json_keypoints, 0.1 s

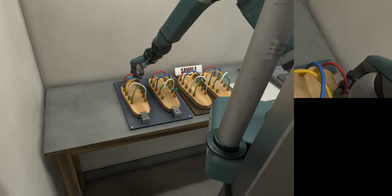R 379 517 61, 3 -1 -100, 51 86 1, 0, tips 16 40 124, 21 52 124, 4 48 121. Base. Camera -436 279 612, 77 18 -61, 27 -96 6
{"arm": {"points": [375.9, 517.6, 180.7, 374.2, 508.1, 60.7, 384.5, 525.3, 60.9], "thumb": [15.7, 40.3, 124.4], "index": [20.6, 51.9, 124.2], "middle": [4.4, 48.1, 121.2]}, "base": [0.0, 0.0, 0.000]}

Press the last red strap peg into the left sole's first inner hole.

{"arm": {"points": [377.1, 515.0, 175.0, 375.2, 505.3, 55.0, 385.5, 522.5, 55.1], "thumb": [13.9, 41.0, 123.6], "index": [20.1, 46.3, 122.0], "middle": [4.5, 47.5, 120.9]}}
